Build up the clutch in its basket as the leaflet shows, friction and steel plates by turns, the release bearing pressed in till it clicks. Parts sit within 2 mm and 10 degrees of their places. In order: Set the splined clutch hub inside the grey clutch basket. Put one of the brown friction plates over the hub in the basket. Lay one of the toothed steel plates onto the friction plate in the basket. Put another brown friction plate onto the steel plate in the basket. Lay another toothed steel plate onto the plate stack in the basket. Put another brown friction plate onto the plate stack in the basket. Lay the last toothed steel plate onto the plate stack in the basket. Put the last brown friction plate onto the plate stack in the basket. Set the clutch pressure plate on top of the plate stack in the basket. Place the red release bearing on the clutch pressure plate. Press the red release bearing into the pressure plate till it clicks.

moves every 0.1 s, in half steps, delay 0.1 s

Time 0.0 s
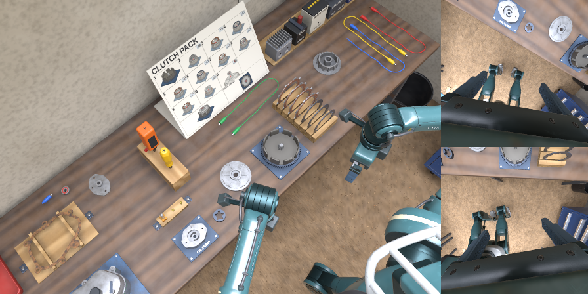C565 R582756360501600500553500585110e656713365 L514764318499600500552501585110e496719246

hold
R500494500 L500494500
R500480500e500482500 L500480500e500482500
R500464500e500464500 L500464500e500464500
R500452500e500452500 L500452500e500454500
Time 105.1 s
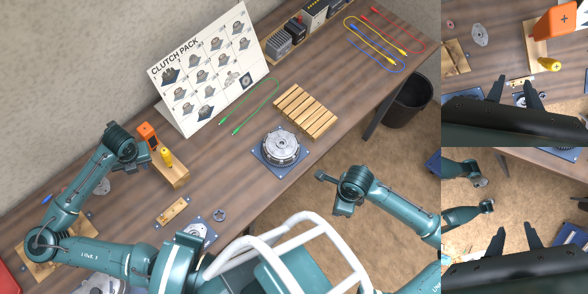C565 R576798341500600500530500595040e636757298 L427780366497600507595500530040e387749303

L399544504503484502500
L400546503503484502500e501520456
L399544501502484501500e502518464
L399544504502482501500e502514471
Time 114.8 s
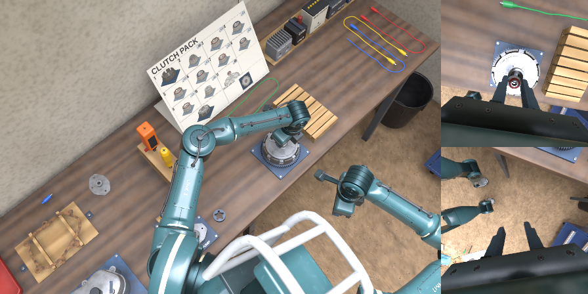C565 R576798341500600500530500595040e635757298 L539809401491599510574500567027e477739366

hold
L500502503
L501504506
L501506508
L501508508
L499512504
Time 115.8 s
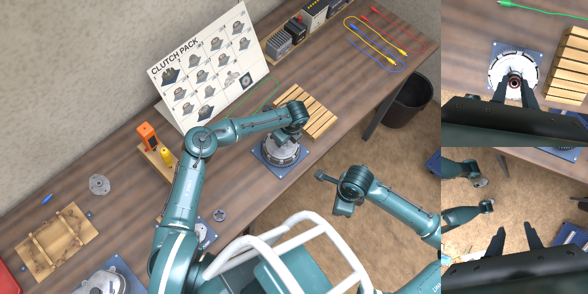C565 R576798341500600501530499595040e635757298 L539812403491599510574500567027e478742366

hold
hold
hold
L500500500500500500510
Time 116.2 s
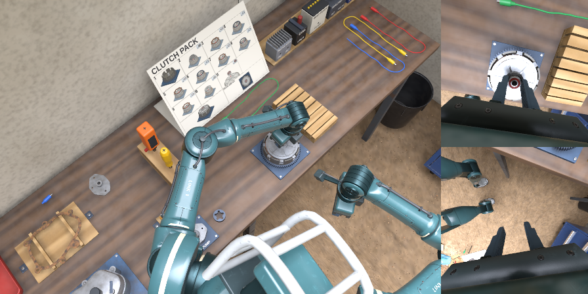C565 R576798341500600500530500595040e635757298 L539813403491599510574500567027e478742366

L500500500500500500507
hold
hold
L500498500498500499500
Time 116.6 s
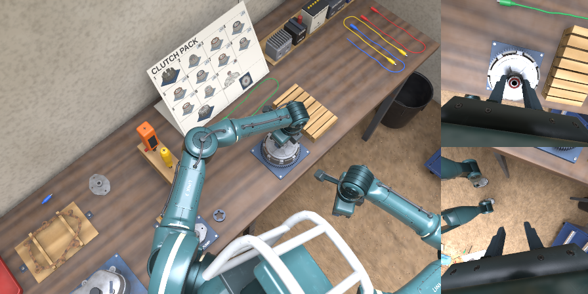C565 R576798341500600501530500595040e635757298 L539813403491599510574500567034e478742366

L500492500494500495500
L499486502488500489500
L499482502485500486500
L500482500487500488500
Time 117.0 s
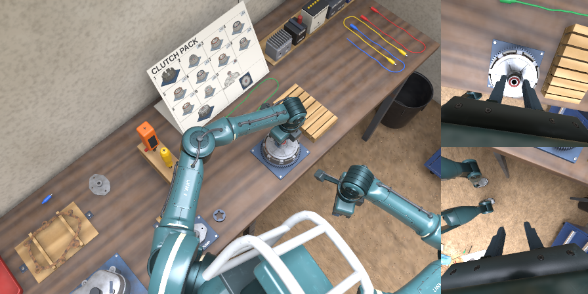C565 R576798341500600501530500595040e635757298 L539811403496600505574500567034e477742366

L500488500493500492500
L500496500
hold
hold
L500500500498500499479
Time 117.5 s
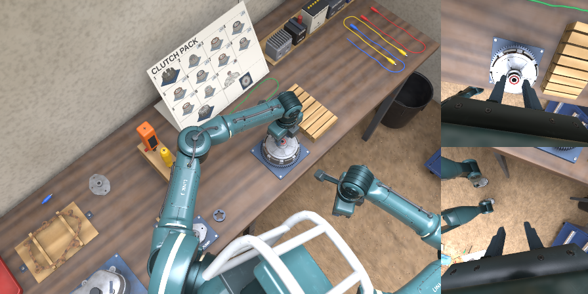C565 R576798341500600500530500595040e635757298 L539809403500600500574500567034e474742366

hold
L500500500500500500500
hold
hold
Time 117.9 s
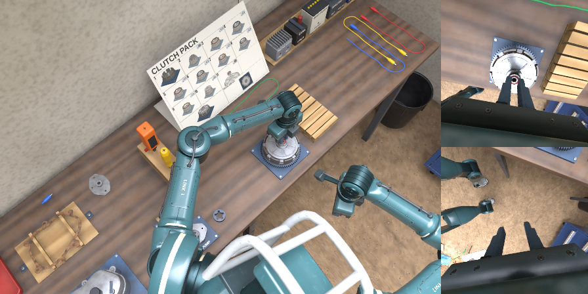C565 R576798341500600500530500595040e635757298 L539809403501600500574500567013e474742367

hold
L500504500
L500510500
L500516500
L500518500
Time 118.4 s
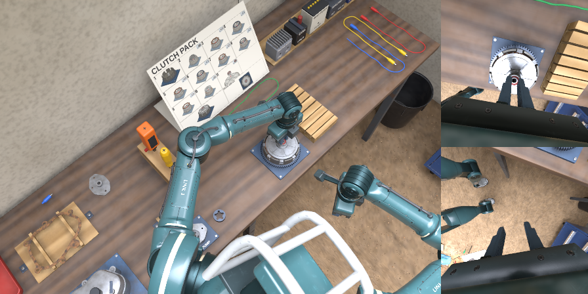C565 R576798341500600501530499595040e635757298 L539810403501600500574499567013e474743366

L500518500
L500522500
L500526500
L500530500499500502500
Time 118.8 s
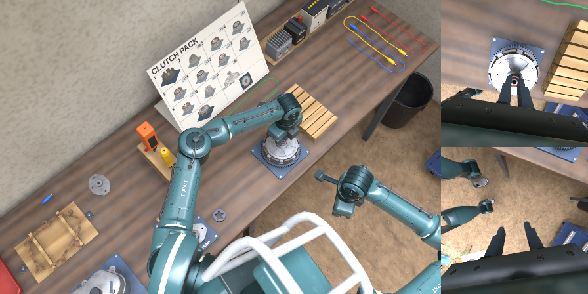C565 R576797341500600501530499595040e635757298 L539811403501600501574499567013e475744366

L500530500
hold
hold
L498526499
L498520499
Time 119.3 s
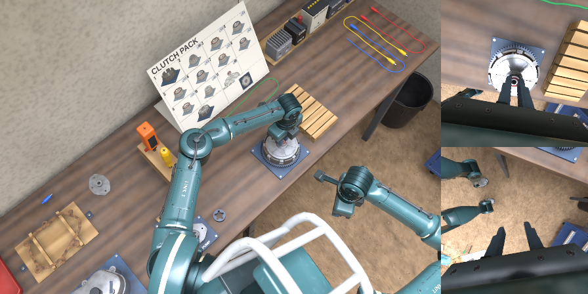C565 R576797341500600501530499595040e635757298 L539812403500600500574500567013e475744366

L498510499
L498500499e499490502
L498494499
L500490500500500500522
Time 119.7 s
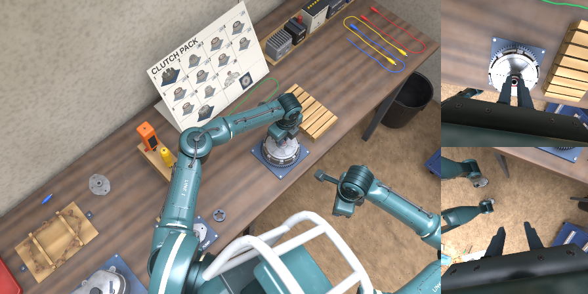C565 R576798341500600500530500595040e636757298 L539811403500600500574500567013e475744366

hold
L501496498
hold
L500500500
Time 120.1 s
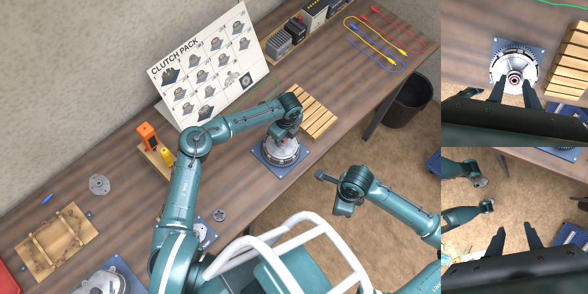C565 R576797341500600501530499595040e635757298 L539810403500600500574500567035e475742366

L499506502
L500510500
L500514500
L500512500
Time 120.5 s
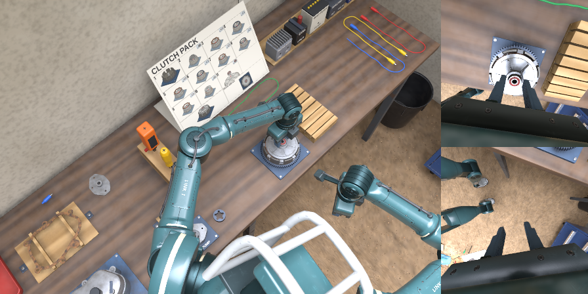C565 R576798341500600501530500595040e635757298 L539811403500600500574500567035e475743366

L500508500
hold
hold
L500500500500500500465
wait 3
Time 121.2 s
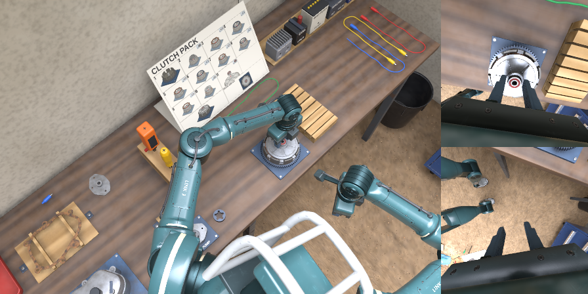C565 R576798341500600500530500595040e635757298 L539813403500600500574500567035e475744366

hold
hold
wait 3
L500496500
L500494500
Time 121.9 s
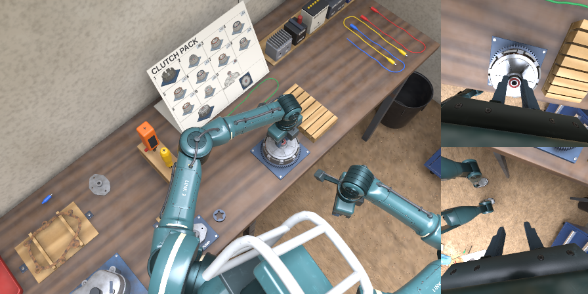C565 R576798341500600500530500595040e635757298 L539813403500600500574500567027e475744366

L500490500
L500492500
hold
hold
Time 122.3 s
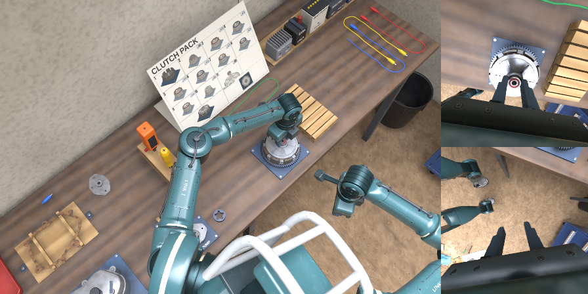C565 R576798341500600500530500595040e635757298 L539811403500600500574500567027e475743366

hold
L502498501
L502500501
L500504500
L500506500
L499504502
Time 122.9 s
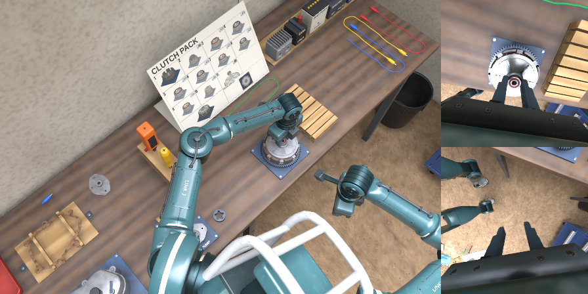C565 R576798341500600500530500595040e635757298 L539812403500600500574500567027e475743366

L500502500
L500502500500500500511
L500500500
hold
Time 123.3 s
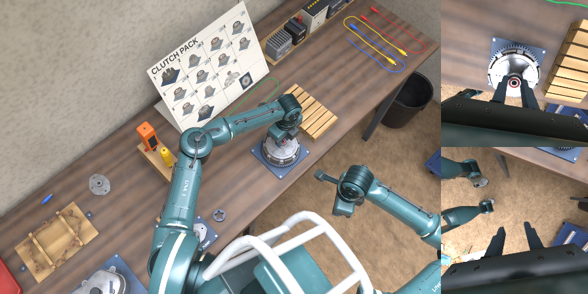C565 R576798341500600500530500595040e635757298 L539813403500600500574500567027e475744366

hold
L500498500
L500488500
L498474499
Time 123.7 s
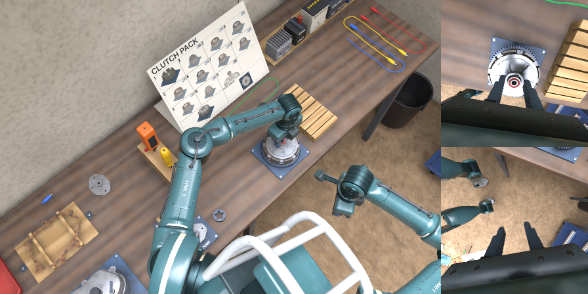C565 R576798341500600500530500595040e635757298 L539813403500600500574500567038e475744366

L498454493
L498442483
L496434465
L492432447e463456500
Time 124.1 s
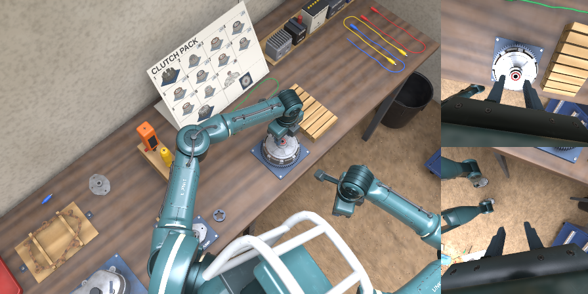C565 R576798341500600500530500595040e635757298 L539804402500600500574500567038e473740367

L489432434e461452498
L489434432
L492450441
L494464458
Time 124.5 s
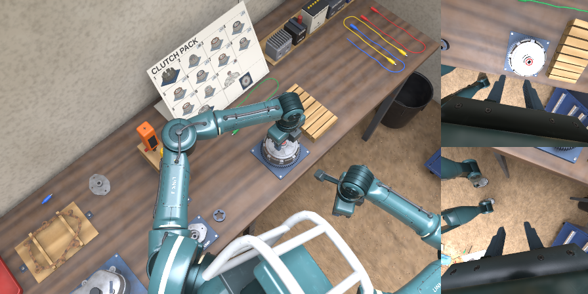C565 R576798341500600501530499595040e635757298 L537790389500600500574499567038e466731366

L497482480
hold
L500500500
hold
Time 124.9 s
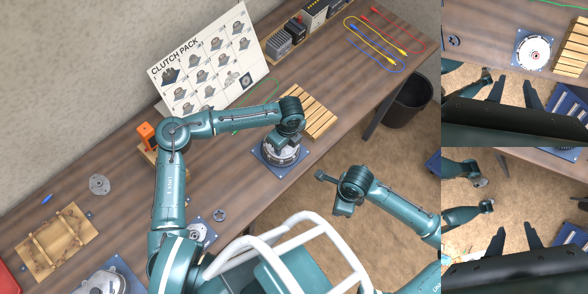C565 R576798341500600500530500595040e635757298 L536785384500600500574500568038e463728366

hold
hold
L501502498
hold
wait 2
